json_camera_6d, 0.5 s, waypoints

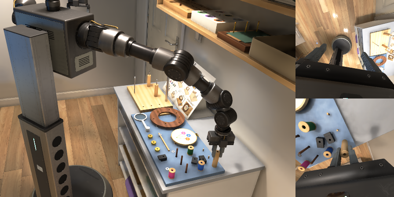R 322 260 1256, -5 86 50, 100 1 8, 22. L -431 -508 1699, -5 86 50, 99 11 -9, 110. Base. Camera 930, 5 -86 -50
{"right": {"position": [0.322, 0.260, 1.256], "rotation": [-0.061, -0.504, 0.862, 0.997, 0.011, 0.077], "gripper": 0.022}, "left": {"position": [-0.431, -0.508, 1.699], "rotation": [0.134, -0.491, 0.861, 0.990, 0.107, -0.093], "gripper": 0.110}, "base": [0.000, 0.000, 0.000]}

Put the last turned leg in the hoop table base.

{"right": {"position": [0.318, 0.214, 1.241], "rotation": [-0.061, -0.503, 0.862, 0.997, 0.010, 0.076], "gripper": 0.000}, "left": {"position": [-0.431, -0.508, 1.699], "rotation": [0.134, -0.491, 0.861, 0.990, 0.107, -0.093], "gripper": 0.110}, "base": [0.000, 0.000, 0.000]}
